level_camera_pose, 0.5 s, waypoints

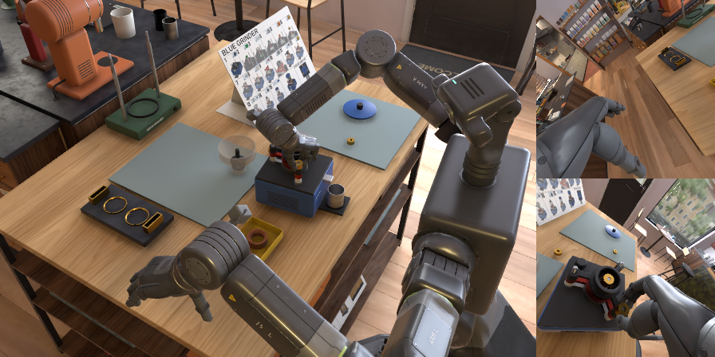R 63 957 1094, 0 100 0, 72 0 69, 16, tips 16 31 124, 24 64 125, 6 61 124, -10 43 56, -22 42 51. L -170 734 496, 0 100 0, 90 0 -44, 96, tips 15 12 123, 21 -106 124, 4 -106 125, -13 -107 122, -28 -104 102. Base. Camera 1142, -2 68 73, 100 2 0
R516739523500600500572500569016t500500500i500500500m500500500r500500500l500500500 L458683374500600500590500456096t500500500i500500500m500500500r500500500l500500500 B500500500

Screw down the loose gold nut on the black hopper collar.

R516739524500600500519500598021t500497501i500503500m500502500r500499500
